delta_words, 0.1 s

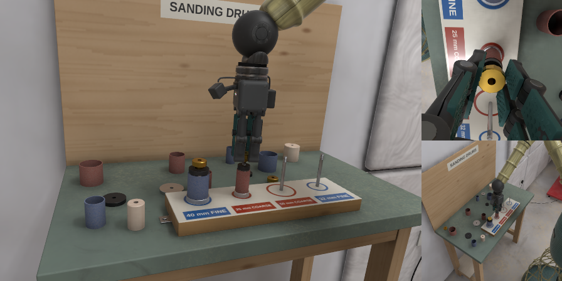R 83 190 615, 0 100 0, -7 0 100, 25. Camera 1180, 1 27 96, 100 -5 0

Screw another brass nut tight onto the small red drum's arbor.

R down 5 tipaway 0 close 9
